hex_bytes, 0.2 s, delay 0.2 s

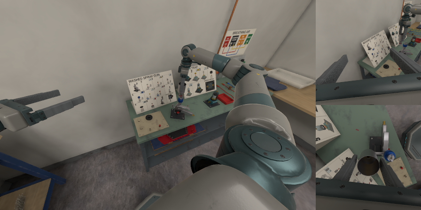R 185 454 684, 0 100 -1, -28 -1 -96, 67. L -346 251 316, 36 28 89, 93 -6 -36, 128. Camera 687, 0 68 73, 100 0 0

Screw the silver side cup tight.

8007FF8007ED8002D4799800800800800800800000
